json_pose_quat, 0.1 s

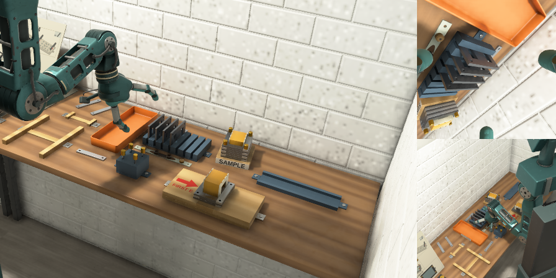R 396 104 145, 63 23 -74, 58 50 64, 125, tips 0 -71 153, 60 34 153, -62 36 152. Base. Camera -199 -975 794, 55 66 -52, 80 -59 9
{"arm": {"position": [0.396, 0.104, 0.145], "rotation": [0.242, 0.423, 0.833, 0.263], "gripper": 0.125, "thumb": [0.000, -0.071, 0.153], "index": [0.060, 0.034, 0.153], "middle": [-0.062, 0.036, 0.152]}, "base": [0.000, 0.000, 0.000]}

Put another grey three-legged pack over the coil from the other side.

{"arm": {"position": [0.412, 0.096, 0.142], "rotation": [0.246, 0.296, 0.905, 0.182], "gripper": 0.124, "middle": [-0.063, 0.036, 0.152]}}
